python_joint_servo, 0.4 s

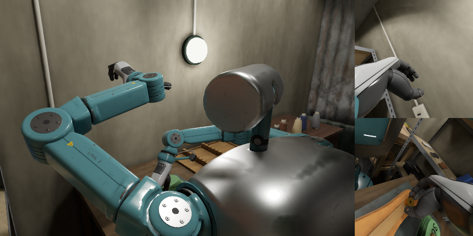R joints 93 16 -88 92 109 -61 -43, 414 55 75, 0 0 -100, -39 92 0, 29, tips 15 25 124, 24 69 126, 7 69 125. L joints 123 31 -80 112 24 -93 90, 589 109 470, 84 -1 -55, -53 -23 -81, 31, tips 15 -24 125, 24 -70 125, 6 -70 125. Torso joints 266. Base. Camera -218 432 614, 78 -55 -30, -58 -82 0
right.servo_j([1.623, 0.286, -1.541, 1.610, 1.895, -1.073, -0.755])
right.gripper.move(0.029)
right.move_thumb(0.015, 0.025, 0.124)
right.move_index(0.024, 0.069, 0.126)
right.move_middle(0.007, 0.069, 0.125)
left.servo_j([2.153, 0.532, -1.403, 1.957, 0.422, -1.630, 1.570])
left.gripper.move(0.031)
left.move_thumb(0.015, -0.024, 0.125)
left.move_index(0.024, -0.070, 0.125)
left.move_middle(0.006, -0.070, 0.125)
torso.move(0.266)
base.move(0.000, 0.000, 0.000)

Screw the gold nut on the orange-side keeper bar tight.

right.servo_j([1.623, -0.049, -1.513, 1.095, 2.081, -1.684, -1.708])
right.gripper.move(0.021)
right.move_thumb(0.015, 0.030, 0.124)
right.move_index(0.024, 0.063, 0.126)
right.move_middle(0.007, 0.065, 0.125)
left.servo_j([2.154, 0.533, -1.402, 1.958, 0.423, -1.630, 1.570])
left.gripper.move(0.032)
left.move_thumb(0.015, -0.023, 0.125)
left.move_middle(0.006, -0.071, 0.125)
